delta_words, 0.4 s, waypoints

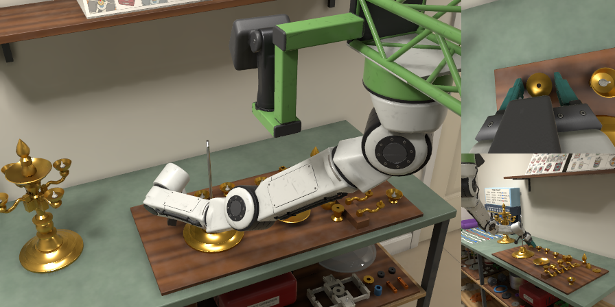R -233 1002 1292, -22 79 57, 93 0 36, 64. Base. Camera 1035, -2 54 84, 100 4 0

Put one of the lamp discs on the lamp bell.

R down 2 away 1 tipaway 0 close 40 B500500500
